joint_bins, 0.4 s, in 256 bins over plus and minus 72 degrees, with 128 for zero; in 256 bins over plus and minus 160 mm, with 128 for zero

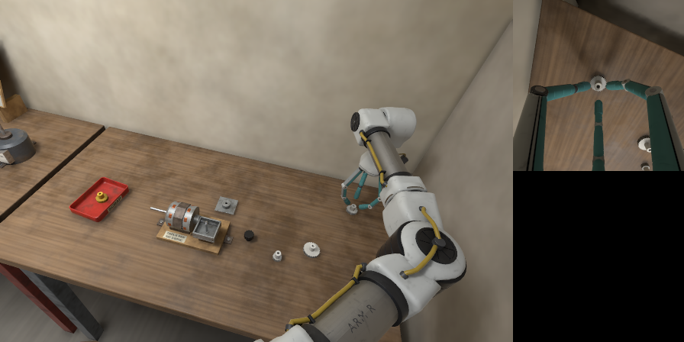R joints 98 47 -86 62 87 -93 -156, 724 -466 50, 0 0 -100, -99 16 0, 32, tips 0 -22 199, 19 11 199, -19 11 200. Torso joints 239. Base. Camera 69 -238 703, 72 11 -68, 23 -97 9

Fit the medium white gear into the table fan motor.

125 127 128 126 127 131 127 46 128 128 128 128 128 128 128 128 128 128 128 128 128
